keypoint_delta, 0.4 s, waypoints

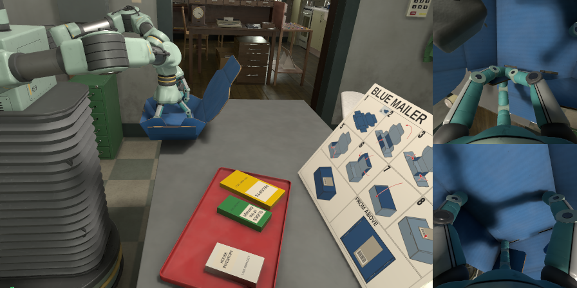R -150 452 980, 0 100 0, 59 0 -81, 137, tips 0 -76 146, 66 38 146, -66 38 146. L -112 421 1125, 41 90 -17, -77 24 -59, 0, tips 0 6 145, 6 -2 145, -6 -7 146. Base. Camera 1308, 2 47 88, 100 -4 0

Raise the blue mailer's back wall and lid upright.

R500518498511499488492500511t500506502i498498501m508495503 L492528496472509491511499520t500479486i474514478m526520478 B500500500
